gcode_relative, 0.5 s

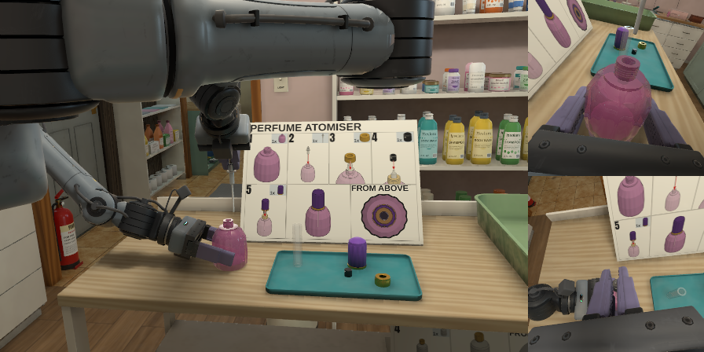R 516 79 225, 55 46 -70, 64 -77 0, 11. L 510 86 35, 57 -76 -31, -80 -60 0, 75. Base. Camera -92 -607 420, 69 68 -24, 69 -72 -4

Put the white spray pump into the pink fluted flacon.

T1 G91 G1 X-6.2 Y8.2 Z-10.0 A-0.3 B0.1 C1.4 S0.0
T2 G91 G1 X0.0 Y0.0 Z0.0 A0.0 B0.0 C0.0 S64.9
